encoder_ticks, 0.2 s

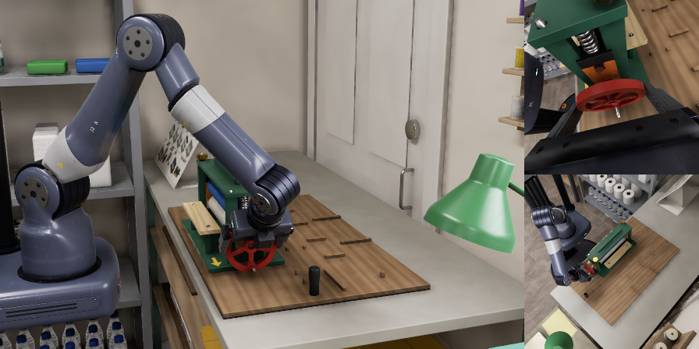R joints 36 45 88 36 80 -143, 435 -109 958, 0 71 -70, 100 0 0, 107. Torso joints 531. Base. Camera 111 -1284 1415, 28 93 -25, 96 -29 -1
2452,2556,3052,2456,2957,424,107,531,0,0,2048

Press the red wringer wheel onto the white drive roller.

2445,2550,3062,2461,2950,426,98,532,0,0,2048
